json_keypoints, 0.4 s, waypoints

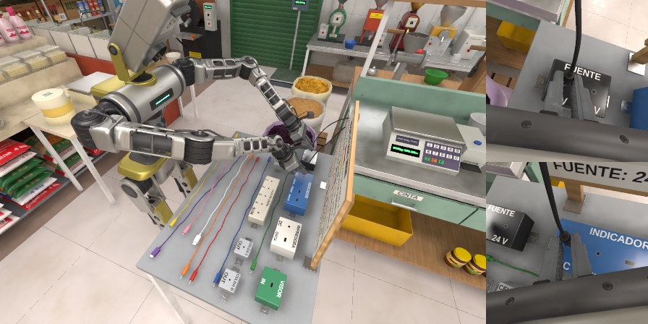R 621 151 90, 61 34 -72, 49 -87 0, 12. L 618 329 82, 69 7 -72, 11 -99 0, 11. Base. Camera 638 -545 747, -28 67 -69, 92 39 1
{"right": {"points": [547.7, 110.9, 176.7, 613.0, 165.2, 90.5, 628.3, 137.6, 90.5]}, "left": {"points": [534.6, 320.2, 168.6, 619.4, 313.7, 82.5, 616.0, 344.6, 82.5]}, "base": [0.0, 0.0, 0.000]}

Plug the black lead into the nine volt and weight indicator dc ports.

{"right": {"points": [547.3, 110.9, 170.3, 615.4, 160.2, 84.0, 625.1, 142.7, 84.0]}, "left": {"points": [535.1, 320.1, 163.4, 619.2, 318.9, 77.2, 617.0, 339.2, 77.2]}}
